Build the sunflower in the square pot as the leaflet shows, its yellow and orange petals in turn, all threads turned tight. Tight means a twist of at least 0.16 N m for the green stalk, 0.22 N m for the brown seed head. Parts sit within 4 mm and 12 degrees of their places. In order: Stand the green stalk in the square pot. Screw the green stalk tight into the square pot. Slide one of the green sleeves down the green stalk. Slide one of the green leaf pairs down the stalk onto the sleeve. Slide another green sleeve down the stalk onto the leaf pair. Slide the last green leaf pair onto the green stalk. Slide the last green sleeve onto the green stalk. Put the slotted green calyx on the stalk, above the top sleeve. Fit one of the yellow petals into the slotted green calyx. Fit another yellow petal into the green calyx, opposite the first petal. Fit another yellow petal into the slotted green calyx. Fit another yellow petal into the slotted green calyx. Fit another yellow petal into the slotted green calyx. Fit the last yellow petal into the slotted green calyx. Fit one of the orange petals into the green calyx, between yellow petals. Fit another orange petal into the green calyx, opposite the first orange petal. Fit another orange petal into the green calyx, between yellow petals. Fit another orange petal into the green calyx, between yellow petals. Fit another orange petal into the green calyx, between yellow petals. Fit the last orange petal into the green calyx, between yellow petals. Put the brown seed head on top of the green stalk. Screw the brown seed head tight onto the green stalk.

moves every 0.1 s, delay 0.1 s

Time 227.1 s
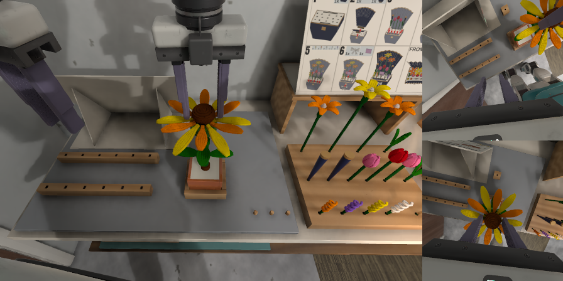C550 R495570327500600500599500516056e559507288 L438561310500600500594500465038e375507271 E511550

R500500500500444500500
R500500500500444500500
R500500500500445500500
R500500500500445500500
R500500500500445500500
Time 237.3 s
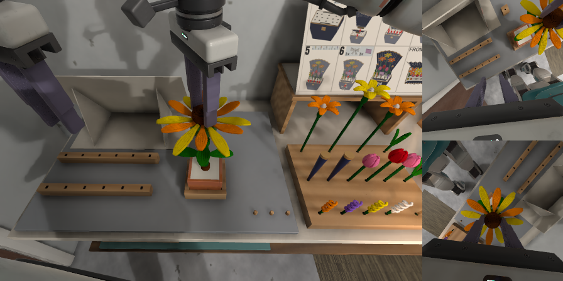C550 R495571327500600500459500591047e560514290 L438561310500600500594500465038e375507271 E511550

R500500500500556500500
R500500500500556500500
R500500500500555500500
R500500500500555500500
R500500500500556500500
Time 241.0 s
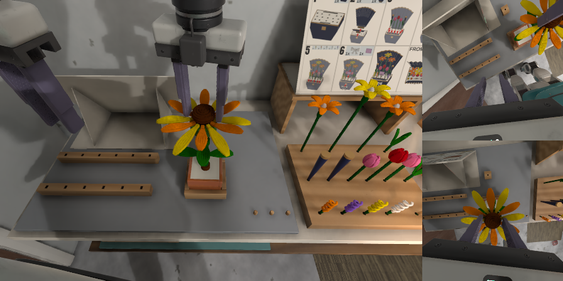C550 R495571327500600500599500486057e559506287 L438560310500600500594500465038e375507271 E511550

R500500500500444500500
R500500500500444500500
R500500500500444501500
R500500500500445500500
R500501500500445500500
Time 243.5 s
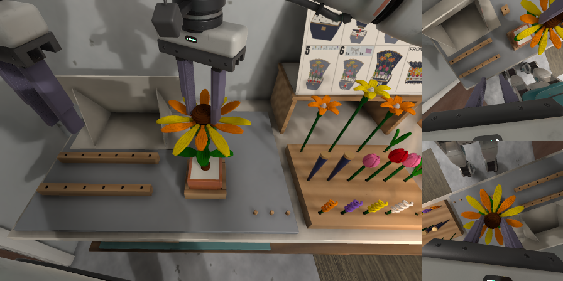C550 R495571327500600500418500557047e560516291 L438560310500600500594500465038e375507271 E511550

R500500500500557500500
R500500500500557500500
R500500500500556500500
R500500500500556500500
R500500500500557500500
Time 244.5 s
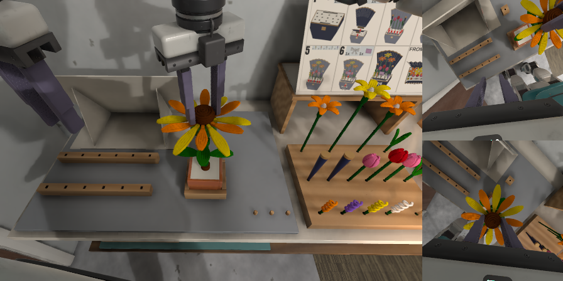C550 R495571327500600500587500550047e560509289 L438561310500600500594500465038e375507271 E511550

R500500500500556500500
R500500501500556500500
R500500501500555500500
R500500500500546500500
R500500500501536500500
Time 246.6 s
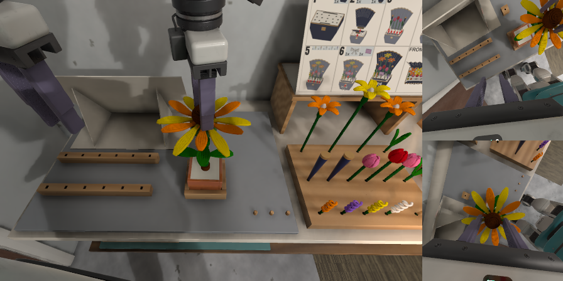C550 R495571327500600500524500403061e558501285 L438561310500600500594500465038e375507271 E511550

R512467494
R524469487
R539474480
R550481476
R554488475
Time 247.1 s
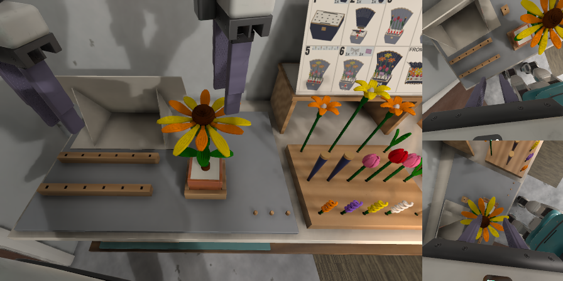C550 R508555321500600500524500403061e568493280 L438561310500600500594500465038e375508271 E511550

R552494477
R540498483e536497480
R526499489
R513499495
hold
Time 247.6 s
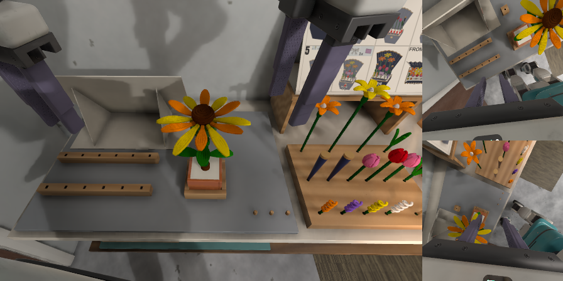C550 R529552311499600500524501403061e591490269 L438561310500600500594500465038e375508271 E511550

hold
hold
hold
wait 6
R500500499
hold
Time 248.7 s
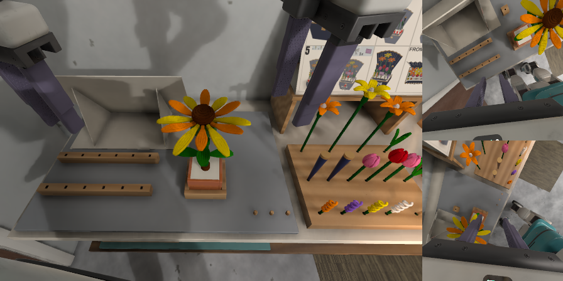C550 R530552311500600500524500403061e592490269 L438561310500600500594500465038e375507271 E511550

R500500500
hold
hold
hold
hold
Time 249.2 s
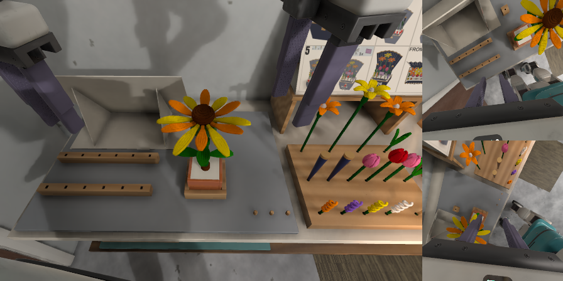C550 R530552311500600500524500403061e592490269 L438561310500600500594500465038e375507271 E511550

done
